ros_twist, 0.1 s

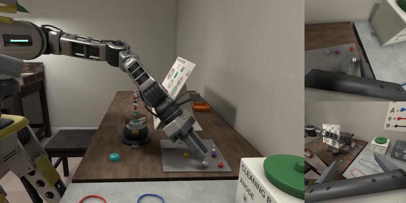R 321 -336 313, 66 65 -38, 73 -68 9, 110. L 638 -48 48, 66 -23 -72, -34 -94 0, 28. Base. Camera 544 -606 346, -8 96 -27, 100 8 0

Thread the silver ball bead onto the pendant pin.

right_twist: {linear: {x: 0.000, y: 0.000, z: 0.000}, angular: {x: 0.00, y: 0.00, z: 0.00}}
right_gripper: {position: 0.110}
left_twist: {linear: {x: 0.040, y: -0.008, z: -0.073}, angular: {x: 0.00, y: 0.00, z: 0.00}}
left_gripper: {position: 0.028}
cmd_vel: {linear: {x: 0.000, y: 0.000}, angular: {z: 0.00}}
